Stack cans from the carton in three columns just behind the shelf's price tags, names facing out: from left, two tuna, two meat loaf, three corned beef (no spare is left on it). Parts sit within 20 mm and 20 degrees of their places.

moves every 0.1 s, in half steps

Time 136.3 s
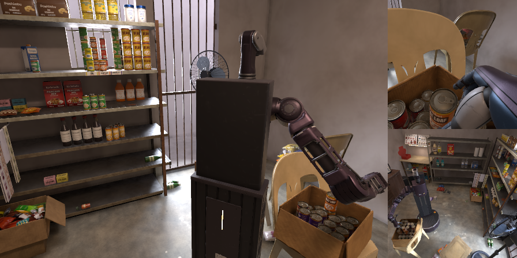C518 R672654482455583532558500582053t513494604i512583606m505536562r492534555l482532550e626603412

R498504480522560524500
R498506478526562524500
R498514474528562520500
R497524466530562517500
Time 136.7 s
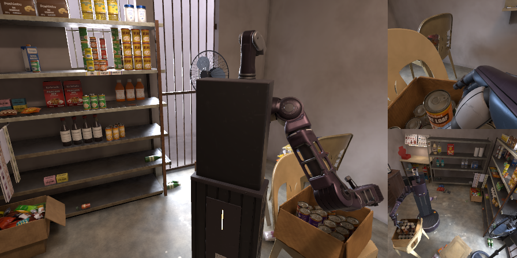C518 R672654478462569562585500552053t513494604i512583606m505536562r492534555l482532550e612608410

R495534460531560515500
R496538456531560511500
R495536462529554508500
R495530468522546504500
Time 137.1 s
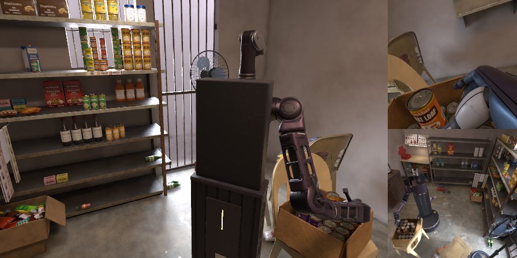C518 R672660471486552584599500517053t513494604i512583606m505536562r492534555l482532550e595615416

R496518482514528503500
hold
hold
hold
